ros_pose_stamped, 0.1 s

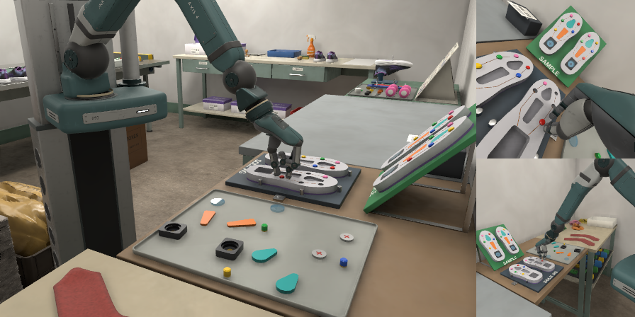R 569 255 52, -2 -1 -100, 91 42 -2, 4, tips 15 32 125, 16 58 127, 6 43 74. Camera 1171 -352 388, -74 58 -34, 62 79 0
pose: {position: {x: 0.5690, y: 0.2549, z: 0.0524}, orientation: {x: -0.540, y: -0.841, z: 0.009, w: 0.008}}
gripper: {position: 0.0041}
thumb: {thumb_x: 0.0150, thumb_y: 0.0317, thumb_z: 0.1251}
index: {index_x: 0.0160, index_y: 0.0583, index_z: 0.1272}
middle: {middle_x: 0.0065, middle_y: 0.0433, middle_z: 0.0737}

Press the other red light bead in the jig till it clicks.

pose: {position: {x: 0.6129, y: 0.2339, z: 0.0592}, orientation: {x: -0.577, y: -0.816, z: 0.002, w: 0.015}}
gripper: {position: 0.0197}
thumb: {thumb_x: 0.0148, thumb_y: 0.0233, thumb_z: 0.1242}
index: {index_x: 0.0148, index_y: 0.0722, index_z: 0.1254}
middle: {middle_x: 0.0065, middle_y: 0.0434, middle_z: 0.0732}
